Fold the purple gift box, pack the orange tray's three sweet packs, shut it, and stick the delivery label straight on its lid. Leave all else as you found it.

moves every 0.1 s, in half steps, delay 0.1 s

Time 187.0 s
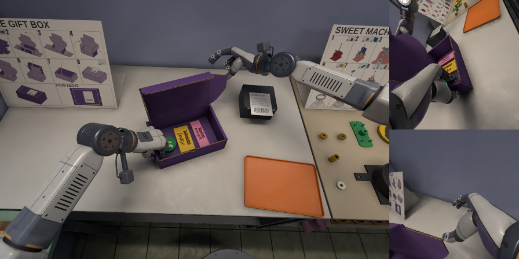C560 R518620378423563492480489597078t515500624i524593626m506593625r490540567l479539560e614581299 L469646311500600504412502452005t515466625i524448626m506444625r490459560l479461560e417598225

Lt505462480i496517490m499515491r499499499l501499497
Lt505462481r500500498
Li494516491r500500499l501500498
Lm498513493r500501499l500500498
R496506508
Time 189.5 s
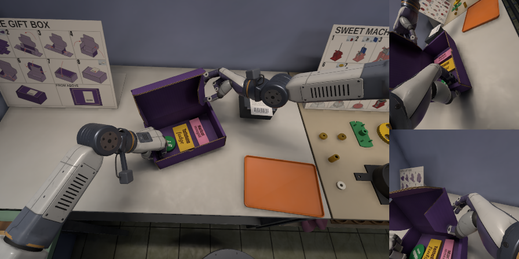C560 R505619353423563490478489597035t513523624i524573626m506571625r490540567l479539560e603546297 L468647310500600502412501452004t513466625i523449625m505446623r490457555l478458551e417598225

R474508511t502499500i500494500m500495500e478506503
R478508511i500494500m500495500e482508503
R480506511i500494500m500495500e486508503
R484508511i500494500m500495500e492506502
Rt501500500i500494500m500495500e492504502
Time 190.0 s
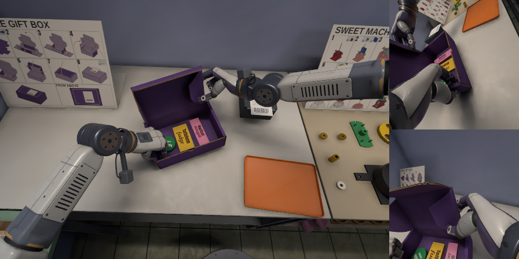C560 R501619354423563490478489597029t514521624i524565626m506564625r490540567l479539560e600548298 L468647310499600502412501452004t513466625i523449625m505446623r490457555l478458551e417598225

R492508510i500494500m500495500
R492506510i500498499m500495500
R494506506m500495500
R496506502m500495500
R498506500t501504500i500499500m500499499
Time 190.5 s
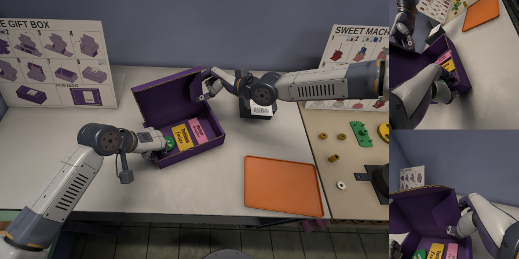C560 R500620355423563490478489597025t514520624i524561625m506558626r490540567l479539560e599549298 L468647310499600502412500452003t513466625i523449625m505446623r490457555l478458551e417598225

R498506498t502518497i498492498m500493496r500501498l500501498
R498506496t504531491i497486495m499487492r500500497l501500497
R498506498t504536487i497482493m499482490r500500497l501501497
R498506500t503525490m499484491r500500497l501501497
Rt502517493i498487495m500484492r500500497
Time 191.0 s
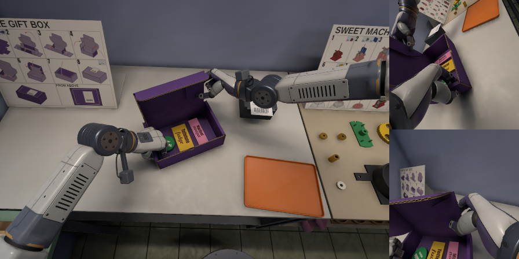C560 R501620353423563490478489597001t515537621i523553623m505553623r490540563l479540556e598547298 L468647310499600502412500452003t513466625i523449625m505446623r490457555l478458551e417598225

Rt502519492i497486495m500483492r500500497l500500498
Rt502521491i497486494m499483491r500500497l500500498
Rt502522490r500500497l500500498
Rl500501498
Rr500501498l500501498
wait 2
